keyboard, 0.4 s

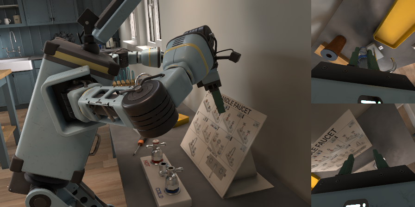R 179 262 803, 29 96 0, -16 5 -99, 56. L 60 420 1649, -13 98 11, -64 0 -77, 23. Base. Camera 570, -2 29 96, 100 7 0

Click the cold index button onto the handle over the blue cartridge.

L> x23 B -7 -61 -0.1
